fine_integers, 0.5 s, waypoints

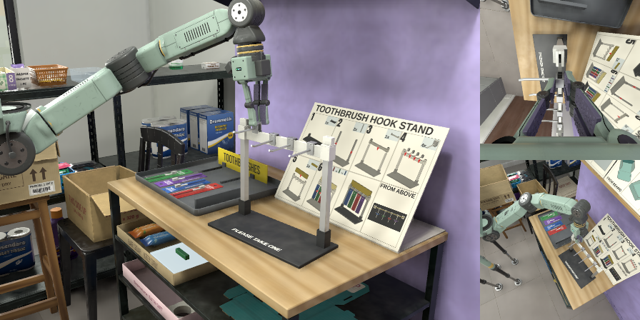R 772 -278 1111, 4 -13 -99, 96 28 1, 14. Base. Camera 221 -1261 1350, 44 85 -29, 89 -46 0
77163,-27810,111114,18176,24174,-1186,1415,0,0,0

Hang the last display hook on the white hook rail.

77229,-27834,109221,18173,24176,-1212,24,1,-1,-4
